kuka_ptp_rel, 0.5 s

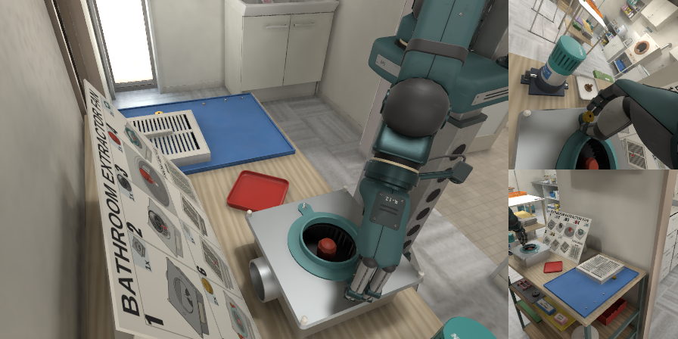R joints -37 45 93 2 -5, 573 399 102, 6 -2 -100, 76 65 3, 27, tips 15 25 124, 22 67 125, 4 67 125. Torso joints 713. Base. Camera 837 544 496, -38 -67 -64, -89 45 5

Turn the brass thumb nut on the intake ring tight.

PTP_REL {A1 -2.91, A2 -1.32, A3 9.57, A4 -19.43, A5 -48.69}
GRIP(26.6)
SET_thumb({thumb_x -0.3, thumb_y 1.1, thumb_z 0.0})
